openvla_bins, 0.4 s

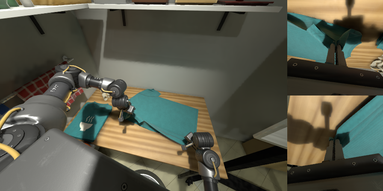R 317 337 662, 8 54 84, -56 -67 49, 4. L -103 128 715, 12 46 88, -92 -28 28, 4. Base. Head 23 46. Camera 776, 0 -70 -72

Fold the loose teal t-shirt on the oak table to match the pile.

127 127 125 135 158 173 0 129 126 130 128 128 128 14 128 128 128 128 128
